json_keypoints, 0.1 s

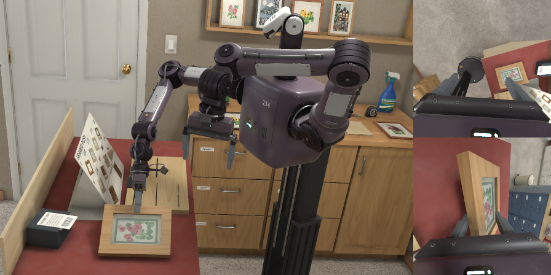R 474 -175 101, 25 55 -80, 33 73 60, 60. L 424 181 470, 0 0 -100, 70 -71 0, 110. Base. Camera 985 1108 1020, -47 -78 -41, -88 47 9
{"right": {"points": [443.6, -240.3, 197.0, 460.8, -203.8, 77.1, 487.0, -145.6, 125.2]}, "left": {"points": [423.9, 180.9, 589.6, 469.4, 134.8, 469.5, 377.8, 227.1, 469.7]}, "base": [0.0, 0.0, 0.000]}

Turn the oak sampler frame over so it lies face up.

{"right": {"points": [437.6, -254.0, 173.8, 454.8, -217.5, 54.0, 481.0, -159.5, 101.9]}, "left": {"points": [423.9, 181.5, 589.5, 469.5, 135.3, 469.4, 377.9, 227.6, 469.6]}}
